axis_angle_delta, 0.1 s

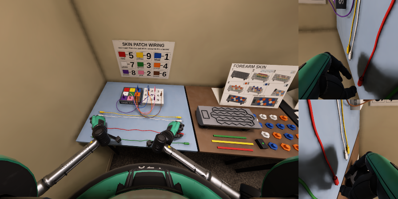R 321 -188 36, -2 -77 -64, 100 -6 5, 7, tips 16 31 125, 15 63 126, 6 44 74, -10 40 66, -21 39 60. L 363 344 35, 7 76 -64, -100 6 -5, 7, tips 15 -31 124, 15 -63 125, 6 -44 74, -10 -40 66, -21 -39 59. Base. Head 0 49. Camera 89 0 618, 64 0 -77, 0 -100 0

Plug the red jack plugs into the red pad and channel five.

right position: 0.0 -0.1 -0.8; rotation: -0.04 0.00 -1.00 0.5; gripper: 0.7; thumb: 0.0 0.0 0.0; index: 0.0 -0.1 0.0; middle: 0.0 0.0 0.0; ring: 0.0 0.0 0.0; little: -0.1 0.0 -0.1
left position: -0.1 0.0 -0.7; rotation: -0.68 -0.69 0.25 0.1; gripper: 0.8; thumb: 0.0 0.0 0.1; index: 0.0 -0.1 0.1; middle: 0.0 0.0 0.0; ring: 0.0 0.0 -0.1; little: 0.0 0.0 0.0
head: 0.0 -0.1
